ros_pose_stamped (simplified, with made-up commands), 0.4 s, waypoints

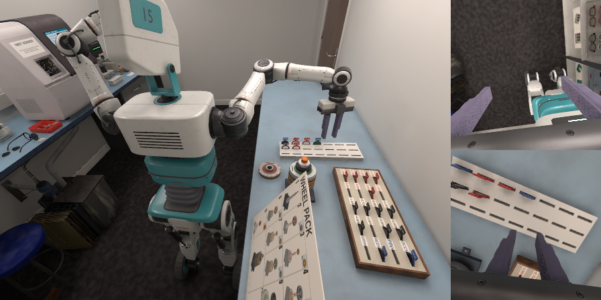R 265 -622 124, -7 0 -100, 27 -96 -2, 36. L 335 163 433, 0 0 -100, 0 -100 0, 128. Base. Camera -566 -377 700, 75 22 -62, 20 -97 -11
right_pose: {position: {x: 0.2650, y: -0.6222, z: 0.1245}, orientation: {x: -0.990, y: -0.134, z: 0.035, w: 0.006}}
right_gripper: {position: 0.0359}
left_pose: {position: {x: 0.3350, y: 0.1633, z: 0.4333}, orientation: {x: 1.000, y: 0.000, z: 0.000, w: 0.000}}
left_gripper: {position: 0.1280}
base: {forward: 0.0000, left: 0.0000, turn_left: 0.000}

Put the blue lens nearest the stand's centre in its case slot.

right_pose: {position: {x: 0.3243, y: -0.5968, z: 0.0984}, orientation: {x: -0.999, y: -0.036, z: 0.003, w: -0.002}}
left_pose: {position: {x: 0.3351, y: 0.1633, z: 0.4332}, orientation: {x: 1.000, y: 0.000, z: 0.000, w: 0.000}}
base: {forward: -0.0001, left: -0.0001, turn_left: 0.000}
